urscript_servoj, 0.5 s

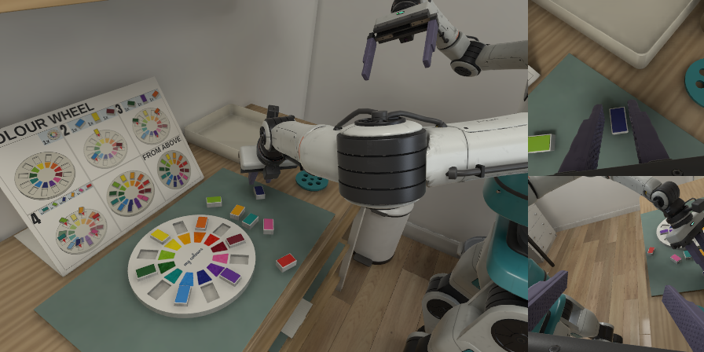R joints 61 36 -37 100 -63 89 -16, 400 -38 340, -27 81 -52, 90 2 -43, 128. L joints 85 50 -108 89 -91 33 -3, 598 208 64, 43 -38 -82, -66 -75 0, 33. Torso joints 391. Base. Camera 193 780 576, 46 -67 -58, -81 -59 4
servoj([1.0649, 0.6214, -0.6462, 1.7447, -1.0912, 1.5539, -0.2738]) # right
rq_move(0) # right
servoj([1.4805, 0.8800, -1.8886, 1.5542, -1.5938, 0.5708, -0.0488]) # left
rq_move(190) # left
set_torso([0.391])
set_base([0.000, 0.000, 0.0000])

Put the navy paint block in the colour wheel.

servoj([1.0652, 0.6208, -0.6466, 1.7435, -1.0914, 1.5541, -0.2741]) # right
servoj([1.4605, 0.8741, -1.8893, 1.5397, -1.5961, 0.5548, -0.0575]) # left
